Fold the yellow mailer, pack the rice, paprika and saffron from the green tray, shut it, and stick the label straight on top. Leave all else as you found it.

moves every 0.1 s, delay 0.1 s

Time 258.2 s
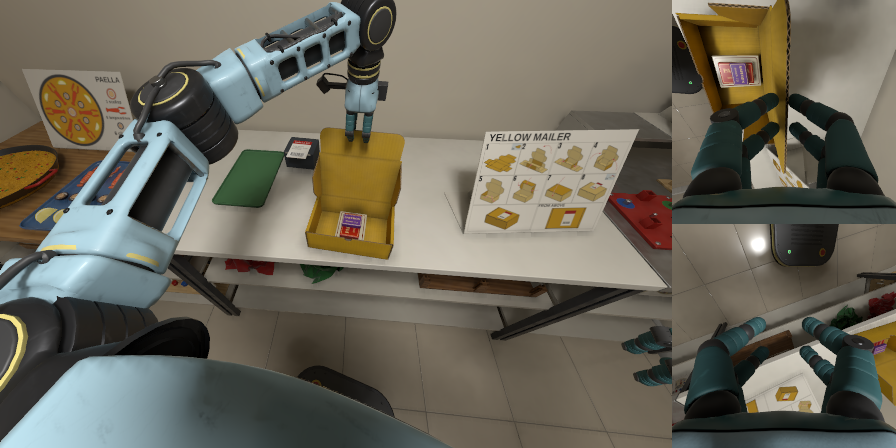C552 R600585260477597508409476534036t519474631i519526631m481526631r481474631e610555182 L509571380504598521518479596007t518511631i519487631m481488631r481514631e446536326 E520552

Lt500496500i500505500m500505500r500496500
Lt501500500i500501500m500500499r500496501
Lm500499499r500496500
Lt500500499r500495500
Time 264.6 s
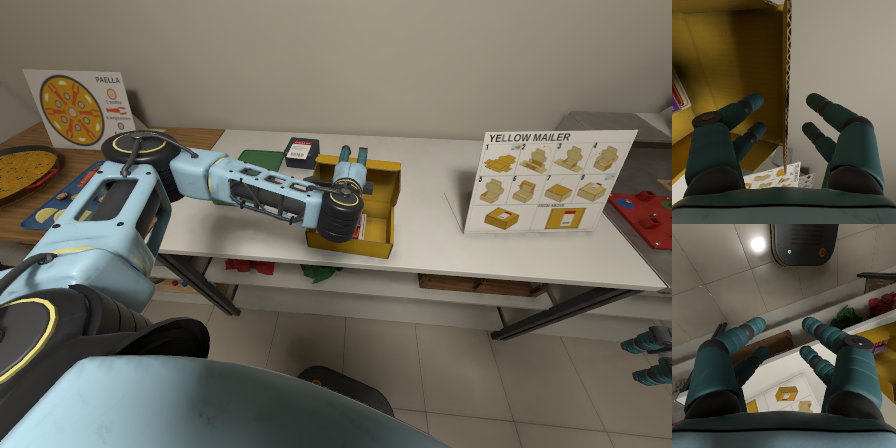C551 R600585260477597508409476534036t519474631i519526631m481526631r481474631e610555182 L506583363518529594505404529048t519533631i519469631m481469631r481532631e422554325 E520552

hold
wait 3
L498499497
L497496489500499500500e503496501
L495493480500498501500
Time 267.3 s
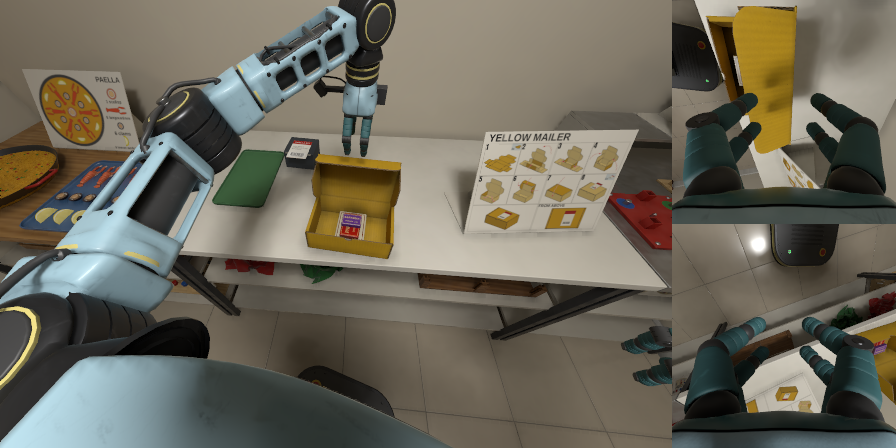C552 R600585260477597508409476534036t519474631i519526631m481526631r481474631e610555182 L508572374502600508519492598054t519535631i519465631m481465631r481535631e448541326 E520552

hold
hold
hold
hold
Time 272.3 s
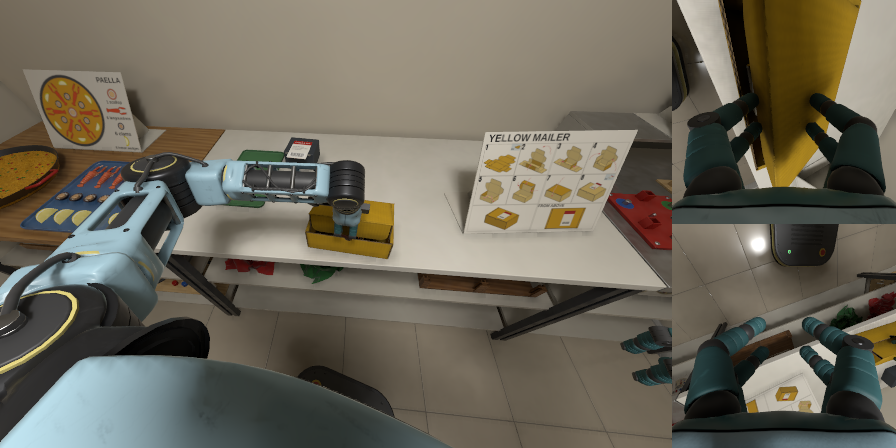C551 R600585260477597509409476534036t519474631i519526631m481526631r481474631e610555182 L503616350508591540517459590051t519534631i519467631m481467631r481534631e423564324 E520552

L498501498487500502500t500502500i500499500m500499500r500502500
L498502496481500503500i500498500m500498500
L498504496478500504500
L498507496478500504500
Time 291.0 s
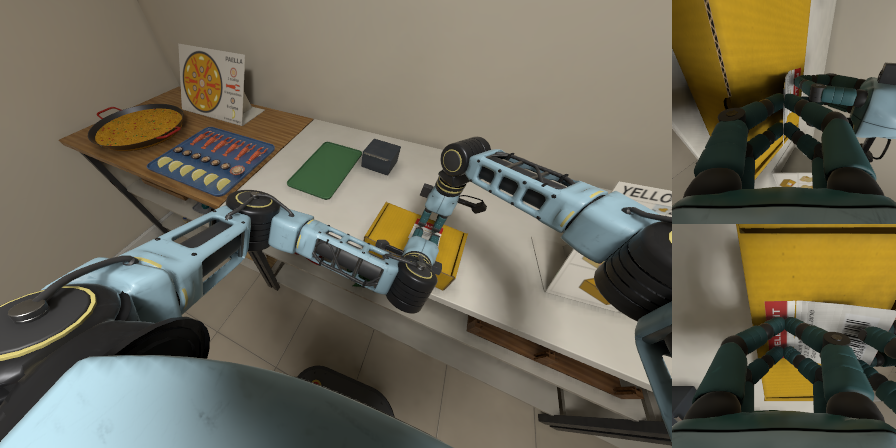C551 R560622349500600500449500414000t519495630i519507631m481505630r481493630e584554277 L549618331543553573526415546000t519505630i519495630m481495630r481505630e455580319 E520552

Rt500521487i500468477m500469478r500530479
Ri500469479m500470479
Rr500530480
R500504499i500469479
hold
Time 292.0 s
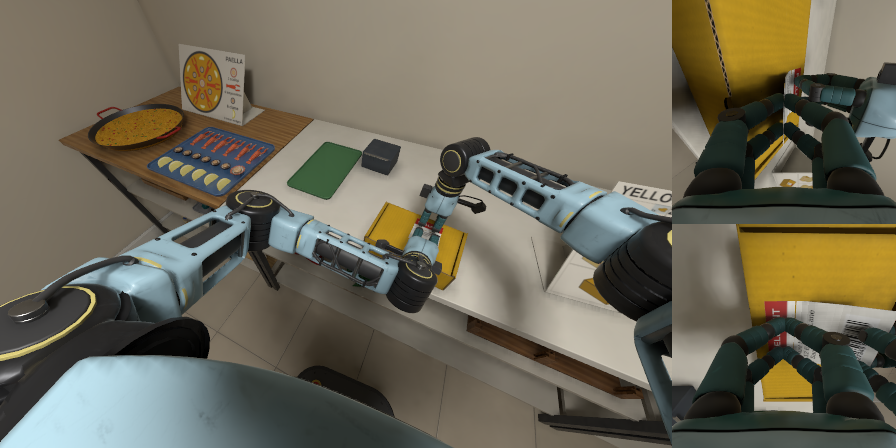C551 R560622349500600500450500413000t519496630i519506630m481503630r481494629e584554277 L549617331543553573526415546000t519506630i519494630m481494630r481506631e455580319 E520552

L499497499t500505500i500495500m500495500r500505500
L499497499t500514500i500487500m500486500r500515500
L499497498i500487500m500485499r500513500
L499497498t500508501i500491501m500486499
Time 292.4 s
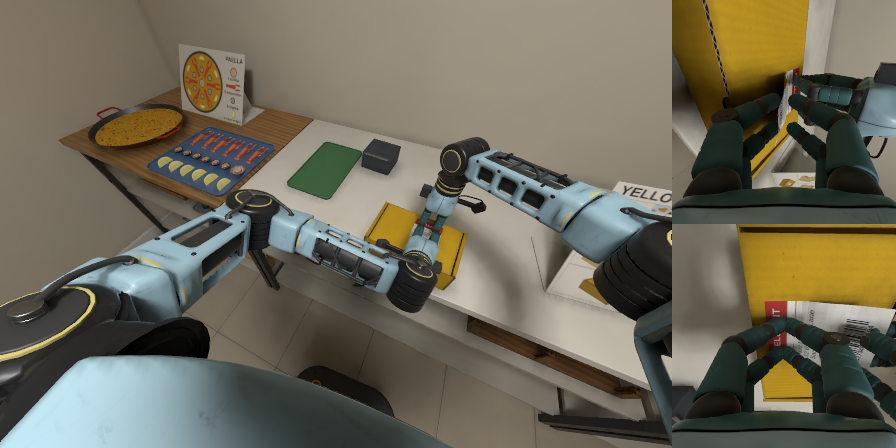C551 R560622349500600500450500413000t519496630i519506630m481503630r481494629e584554277 L549617331542553574527415546013t519515630i519486630m481485631r481514631e455579319 E520552

L499497497m500491499r500504500
L499496497
Ri500468478 L499496496m500497499
L499496496m500499499
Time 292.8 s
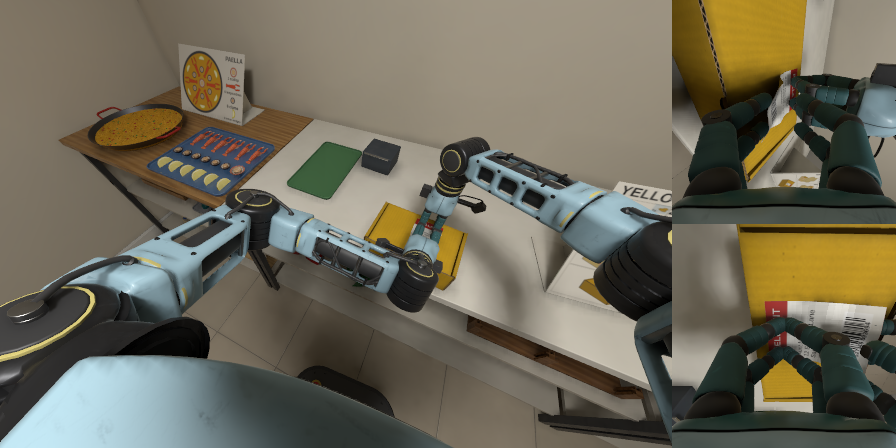C552 R559622349500600500450500413000t519496630i519506630m481503630r481494629e584554277 L549616331542553574526415545024t519520631i519480631m481474631r481520631e455579319 E520552

L499497496t500501500m500501499
L496497492m500502499
L494498487m500503499
L491499483m500503499
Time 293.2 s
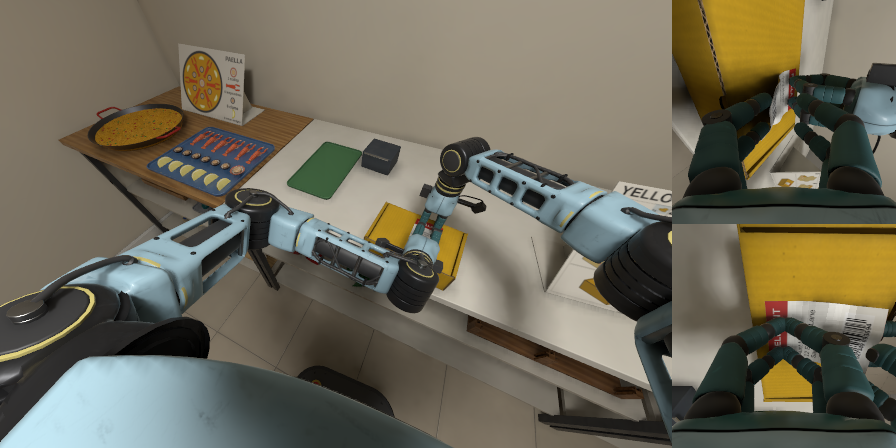C552 R559622349500600500450500413000t519496629i519506630m481504630r481494629e584554277 L548615330542552574526415545025t519521631i519480631m481475631r481520631e455579319 E520552

L490499481m500504499
L488499477
L486498475m500502500
L485498472m500501501
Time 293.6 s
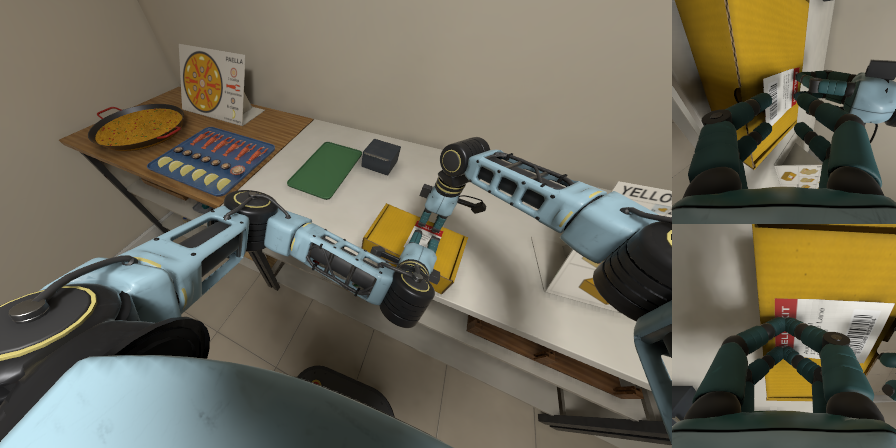C551 R560622349500600500450500413000t519496630i519506630m481504630r481494630e584554278 L545615324543553574526415545025t519521631i519480631m481478630r481520631e454580319 E520552

L484498472e500502499
L488498479
hold
hold
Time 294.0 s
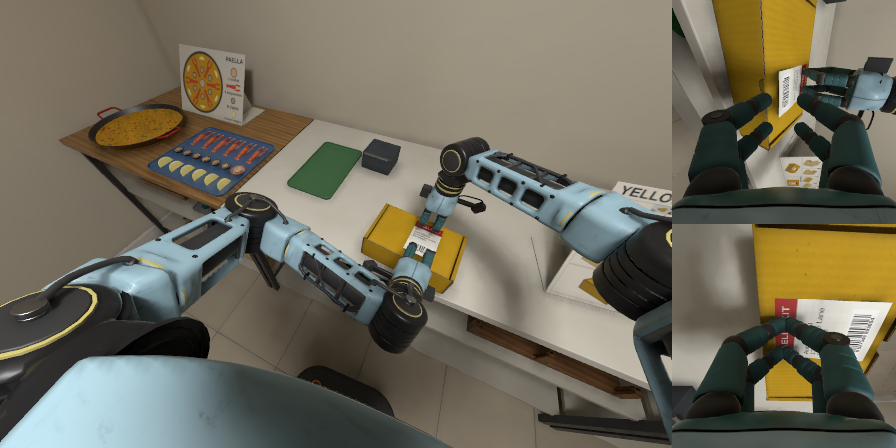C551 R560622349500600500450500413000t519496630i519506630m481504630r481494630e584554278 L540614316543553573526415546025t519521631i519480631m481479631r481520631e454581319 E520552

hold
hold
hold
hold
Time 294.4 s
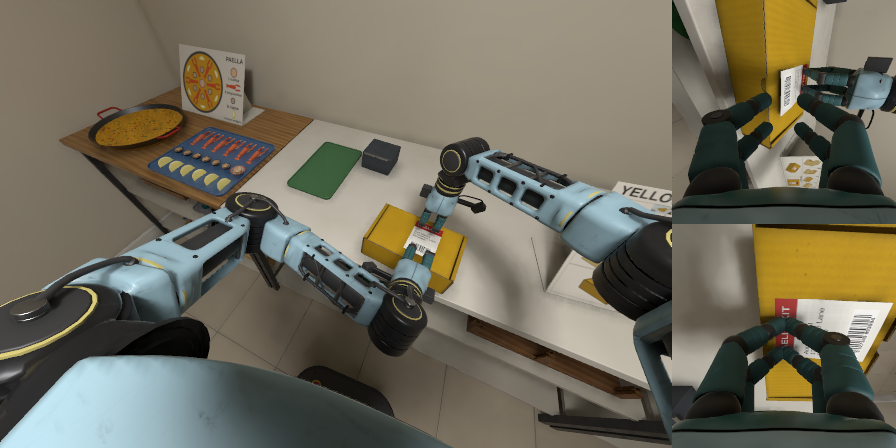C551 R560622349500600500450500413000t519496630i519506630m481504630r481494630e584554278 L540614316543553573527415546025t519521631i519480631m481479631r481520631e454581319 E520552

L501500500
hold
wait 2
R499499496500502500500 L493495498497501501500t500502500i500497500m500498500r500503500
R498494492500503500500t499520488i500469479 L485489496494501503500
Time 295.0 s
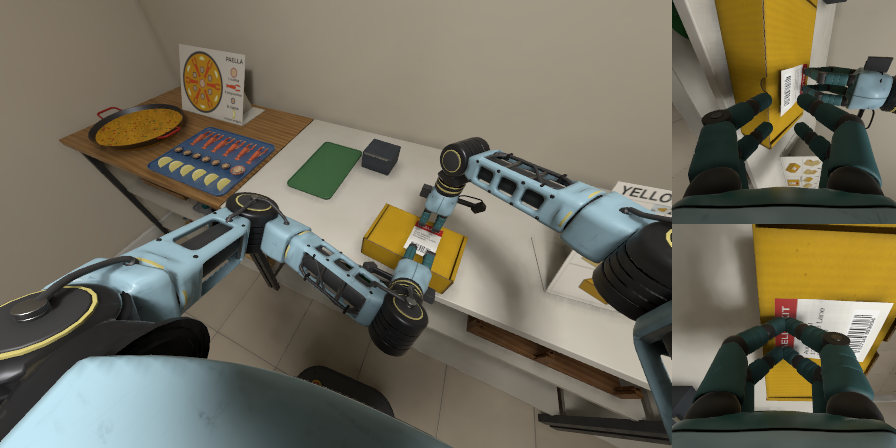C551 R560622349500600500450500413000t519496630i519506630m481504630r481494630e584554278 L540614315543553573527415546025t519521631i519480631m481479631r481520631e454581319 E520552

R495490486500503500500t499514492i500477486m500479486r500522487 L479485494493501505500
R491487481500502500500t500500499i500493496m500496497r500506497 L477483492492500507500
R487490476500502500500t500491501i500506500m500509501r500494501 L477483492492499508500
R486495475t500491501i500508501m500510501r500492501 L477483493492497510500t500506500i500494500m500494500r500506500
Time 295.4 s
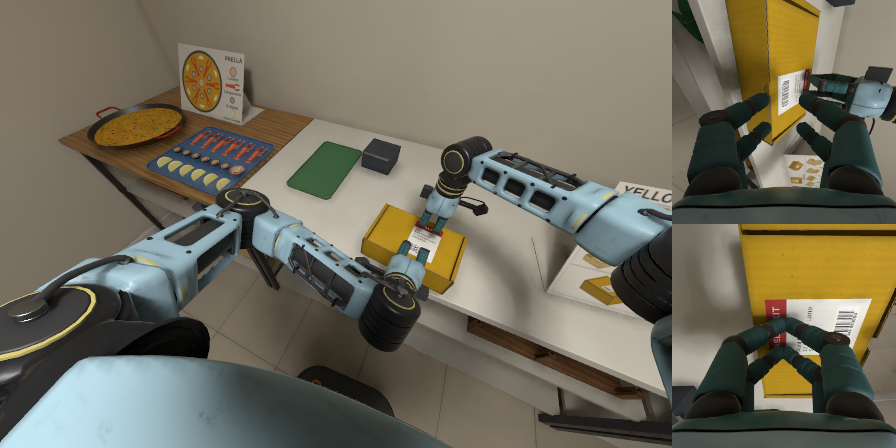C552 R557619344501600500447500415000t519494630i519506630m481505630r481493630e589551274 L533609313540562568532421553030t519523631i519477631m481477631r481523631e449579320 E520552

R489503481t500493501r500493501 L476486500492495511500t500508500i500493500m500492500r500508500
R494509490e502500499 L475488506492494513500r500507500
R497513496 L473490511491494513500i500496500e490487506
R499513499 L472491514491494513500t500501500e487480509
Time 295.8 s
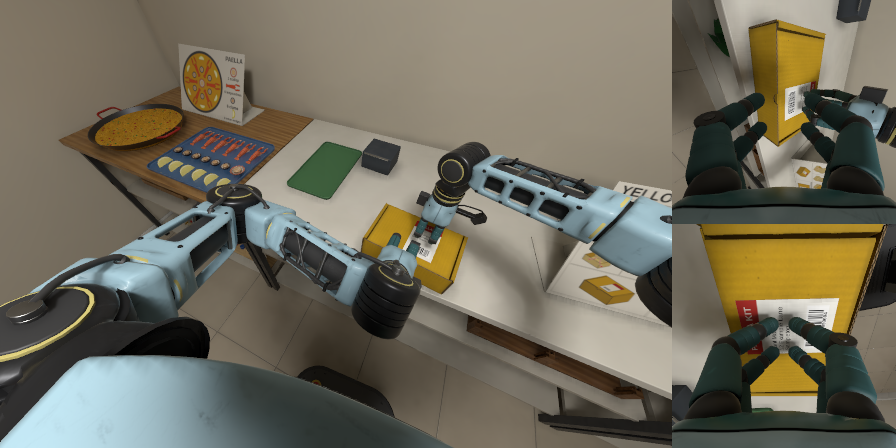C552 R554619339501600500446501416010t519487631i519513631m481513631r481487631e591551273 L526605313530571564538430560042t519530631i519471631m481471631r481529631e448577321 E520552

L471491515490495511500e481474510
R499505498 L470491515488496511500e477474509
L470491516487498509500e471473507
R499504499t500499501 L471492516486499508500e468474505
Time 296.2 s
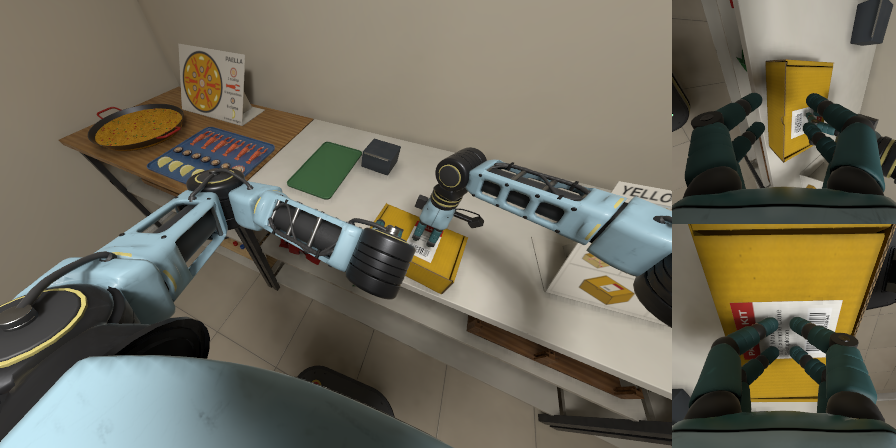C551 R554622339501600501446501416011t519487631i519514631m481514631r481486630e591551273 L515602319515582555543445571045t519531631i519470631m481469631r481531631e440568325 E520552

R500499499r500499501 L471492517485501506500e462473502
R499493498 L472492515486502504500e462475499
R499488497 L480493511490502502500e471482498
R498486496
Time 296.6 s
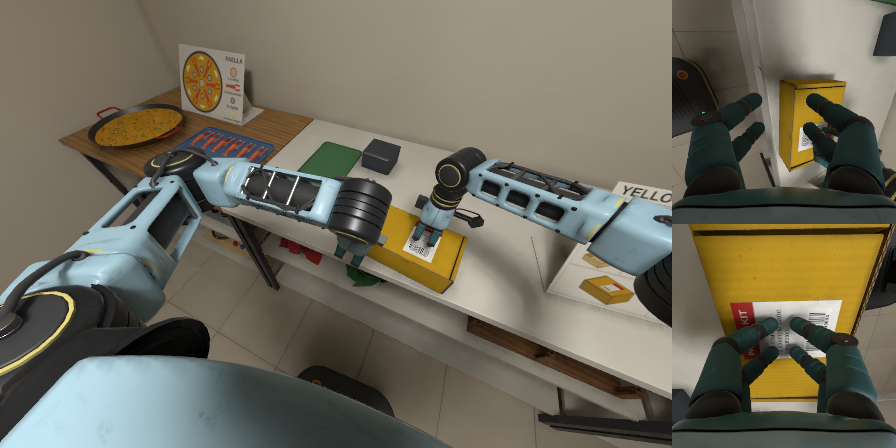C552 R554621339501600500446500416011t519486631i519514631m481514631r481486631e590551273 L506600323510590542547459578045t519531631i519469631m481469631r481531631e430561325 E520552

R496491491 L496498500498500501500
R493499488r500501500
R494506489
R496510494
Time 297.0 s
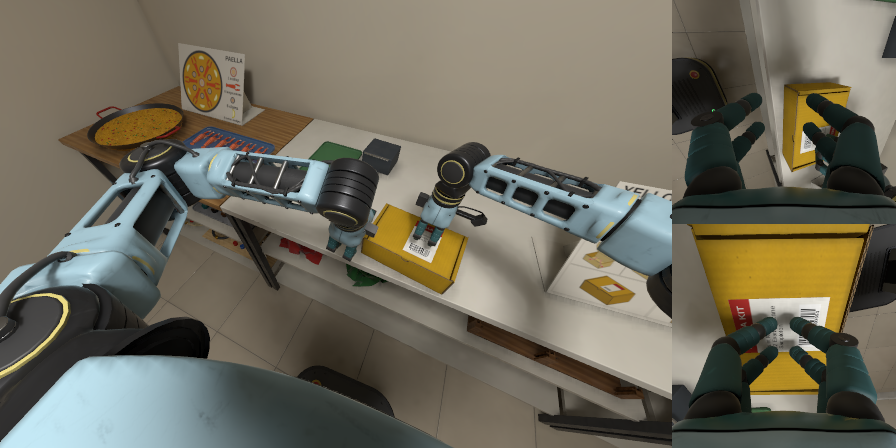C552 R553618336500600500446500416012t519486631i519514631m481514631r481486631e592549272 L503599325509592538548463579045t519531631i519469631m481469631r481531631e426559325 E520552

R499511497 L500499499
R500511499
R500508499
hold
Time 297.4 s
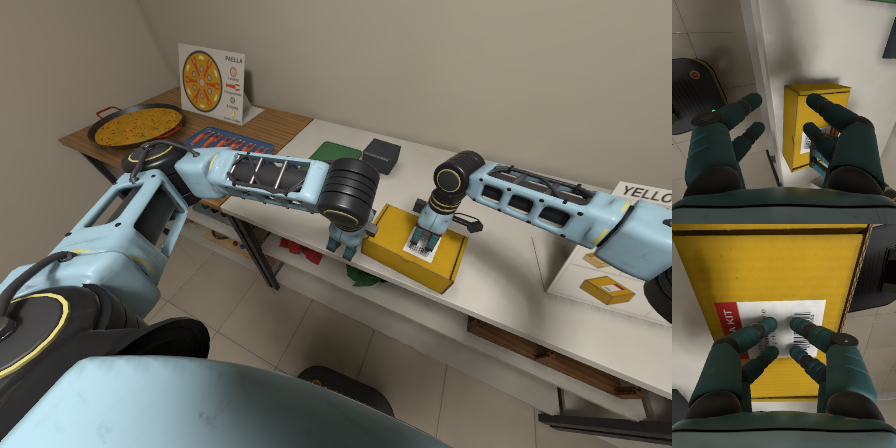C552 R552621335500600500446500416011t519486631i519514631m481514631r481487631e592551272 L504599324509592538548463579045t519531631i519469631m481469631r481531631e426558325 E520552

Rr500499500
R499504498
R499498498
R499492498t500499500
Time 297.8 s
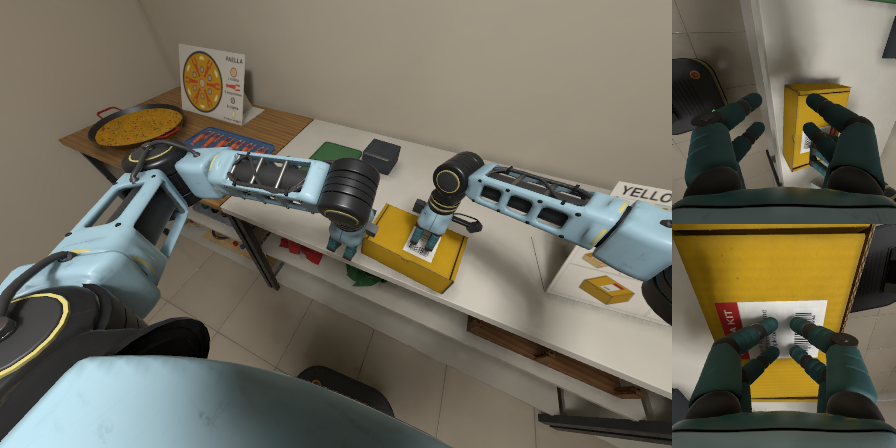C551 R552622336501600501446501416011t519486631i519514631m481514631r481487631e592551272 L504599325509592538548463579045t519531631i519469631m481469631r481531631e426559325 E520552

R498488495
R496486492
R492491485
R489497481
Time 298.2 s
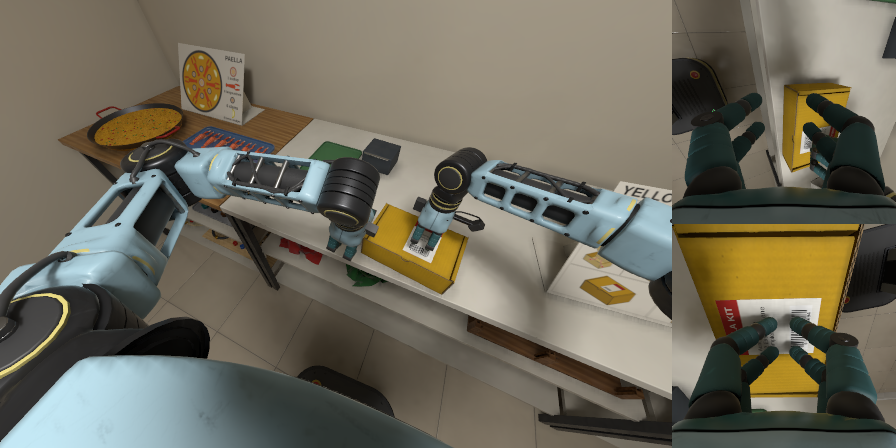C552 R551619334500600500446500416012t519486631i519514631m481514631r481486631e593550271 L504599324509592538548463579045t519531631i519469631m481469631r481531631e426558325 E520552

R491505484 L500500499
R495510491
R498513496
R499513499
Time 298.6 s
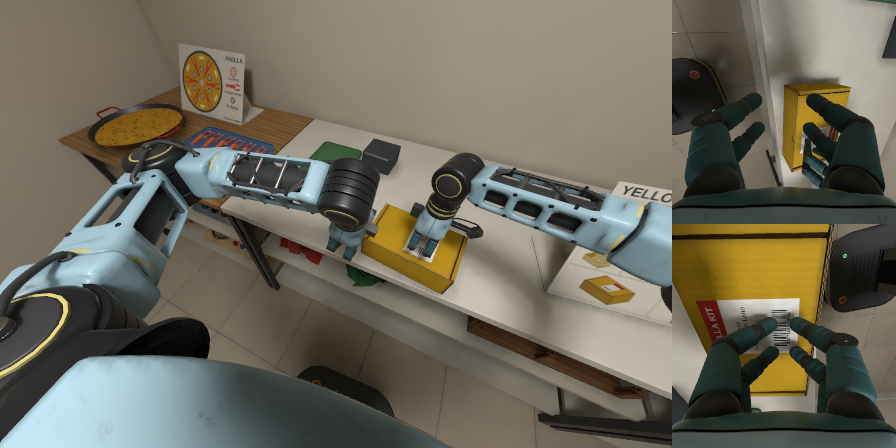C552 R549619330501600500446500416012t519486631i519514631m481514631r481486631e594550270 L504599325509592538548463579045t519531631i519469631m481469631r481531631e426559325 E520552

hold
R500504499
hold
R500503499t500500501r500499501
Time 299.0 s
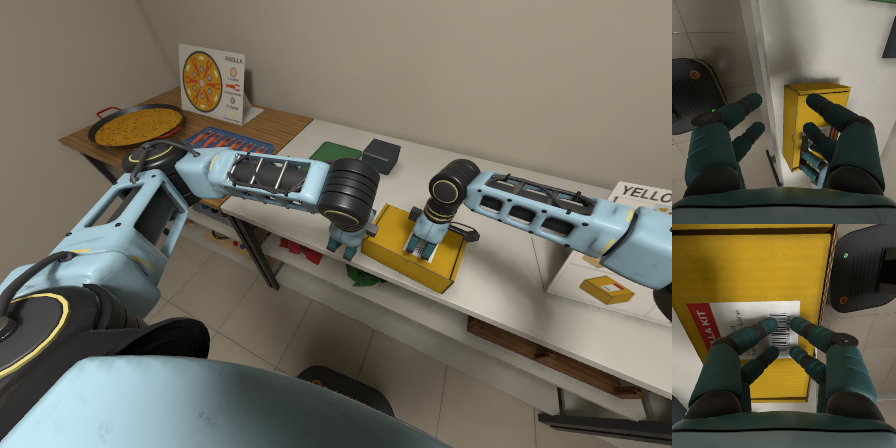C552 R548622330501600500446501416012t519486631i519514631m481514631r481487630e594551271 L504599325509592538548463579045t519531631i519469631m481469631r481531631e426559325 E520552

R500498499
R500492499
R501487501
R503484504
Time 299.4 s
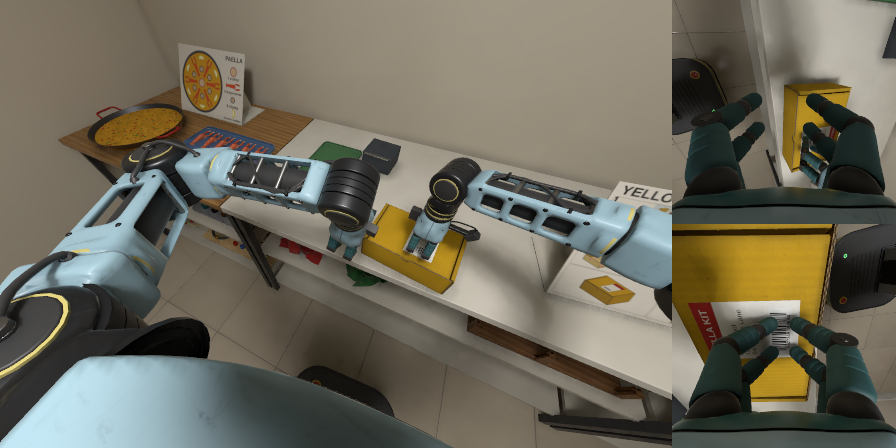C552 R549621330500600500446500416012t519486632i519514631m481514631r481486631e594551270 L504599325509592537548463579045t519531631i519469631m481469631r481531631e426559325 E520552

R509488512
R514494521e491497506
R518498528
R518500530
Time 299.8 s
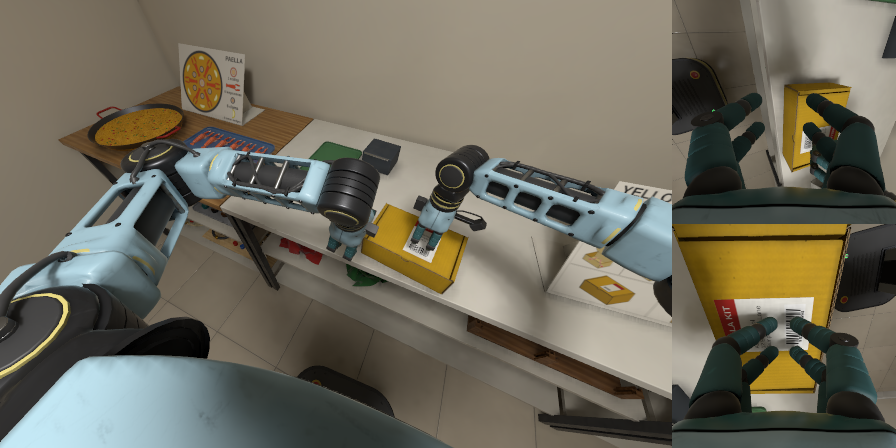C552 R552617335500600500446500416012t519486632i519514631m481514631r481486631e593550271 L504599325509592538548463579045t519531631i519469631m481469631r481531631e426558325 E520552

R516502525
R513504519501500500500
R508507511
R504510505
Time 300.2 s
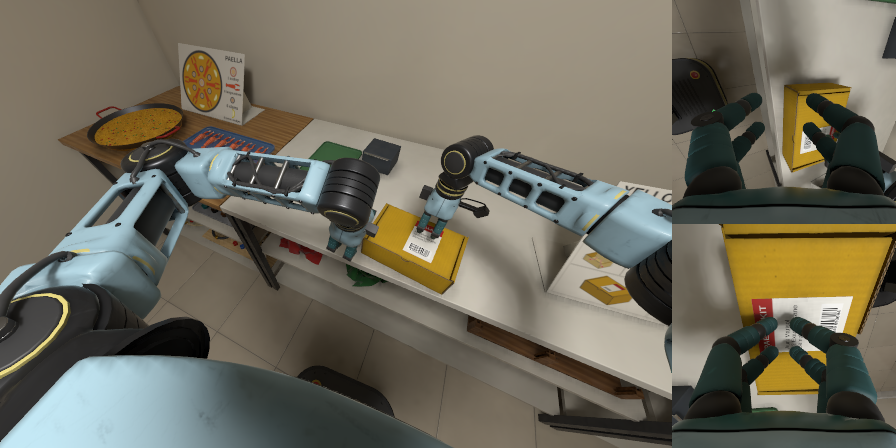C552 R557618344500600499446499416012t519486632i519514631m481514631r481486631e588551274 L504599324509592538548463579045t519531631i519469631m481469631r481531631e426558325 E520552

R501512500
R500511499
R500508499
hold
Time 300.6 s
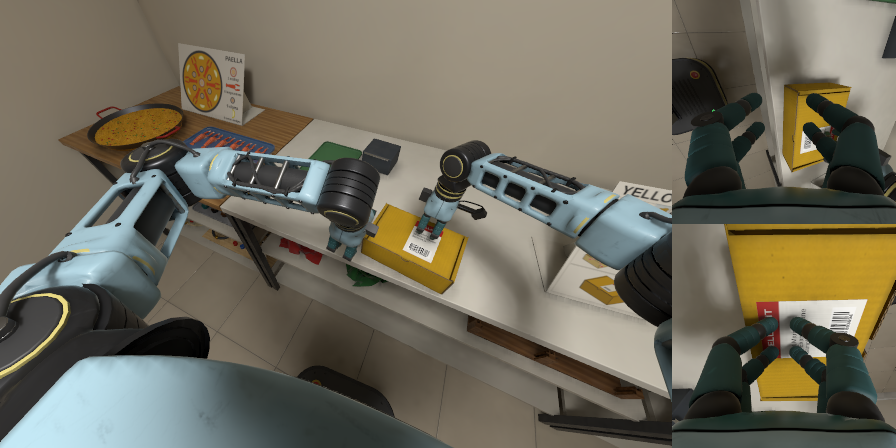C552 R558621345500600500446500416011t519486631i519514631m481514631r481486631e588553275 L504599325509592538548463579045t519531631i519469631m481469631r481531631e426559325 E520552

Rt500499500
R499505498
R499501498
R499496498
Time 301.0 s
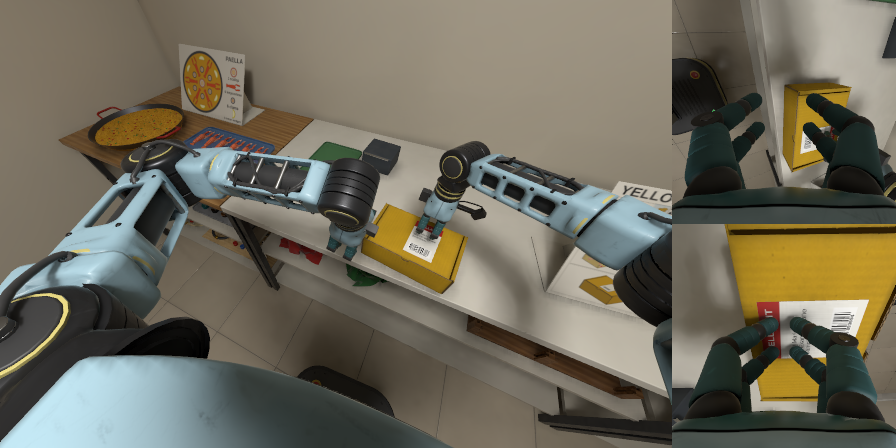C551 R558621345501600501446501416011t519487631i519514631m481514631r481486631e588553275 L504599325509592538548463579045t519531631i519469631m481469631r481531631e426559325 E520552

R499492498
R500488499
R500485498
R500485498
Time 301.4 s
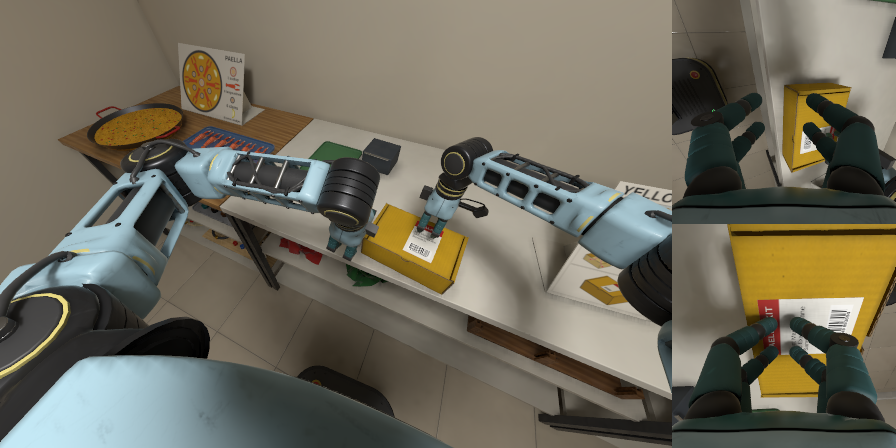C552 R558619344500600500446500416012t519486631i519514631m481514631r481485631e588552274 L504599324509592538548463579045t519531631i519469631m481469631r481531631e426558325 E520552

hold
R500495499
hold
hold
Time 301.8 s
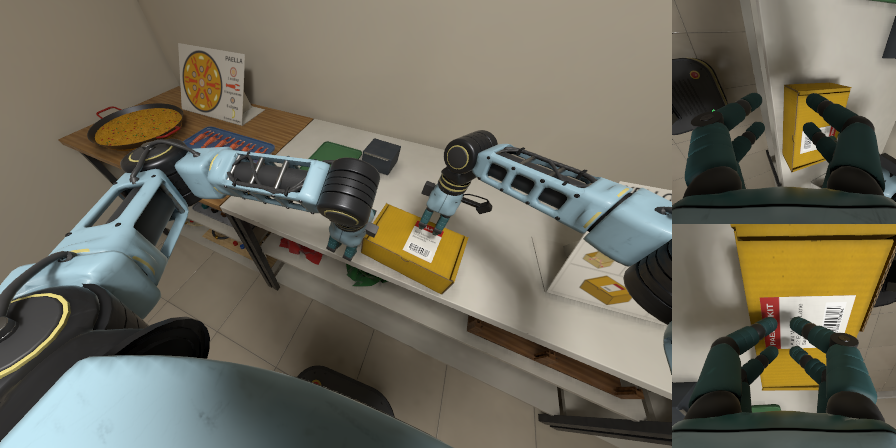C552 R558616344500600500446500416012t519486631i519514631m481514631r481485631e588551274 L504599324509592538548463579045t519531631i519469631m481469631r481531631e426558325 E520552

hold
hold
hold
L500499498
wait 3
R510487487t500488500i500512500m500512500r500489500e512490492
R521476475t500486500i500514500m500514500r500486500
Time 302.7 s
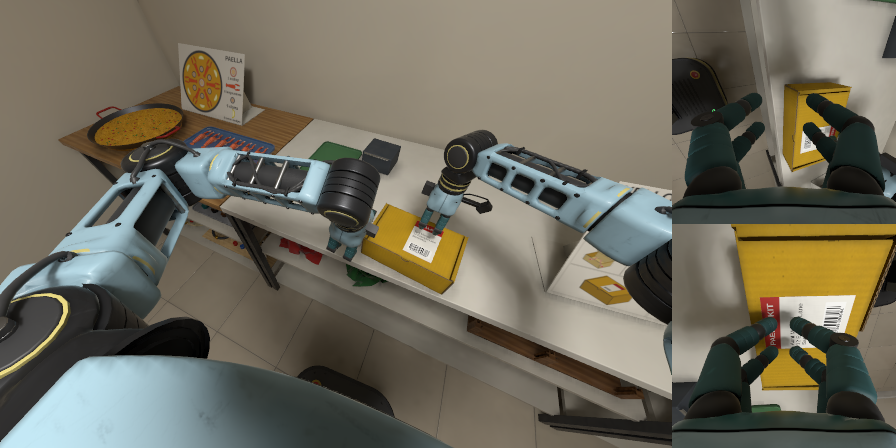C552 R558616344500600500446500416012t519485631i519514631m481514631r481485631e588550274 L504599324509592538548463579045t519531631i519469631m481469631r481531631e426558325 E520552

R532472464
R537476457
R540480454
R541482454
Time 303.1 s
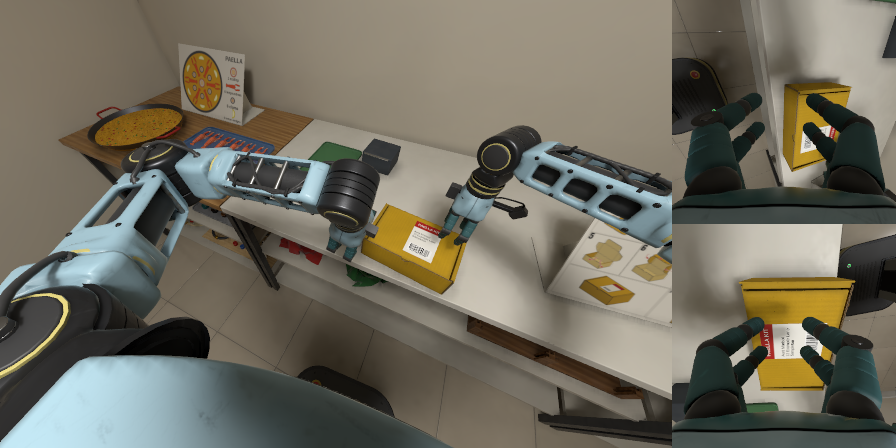C552 R568607333500600501446501416039t519472631i519527631m481527631r481472632e600546265 L504599324509592538548463579045t519531631i519469631m481469631r481531631e426559325 E520552

R541483454e532493453 L499500499
R540483454e528493451
R540483453e524496451
R538483455e520497451
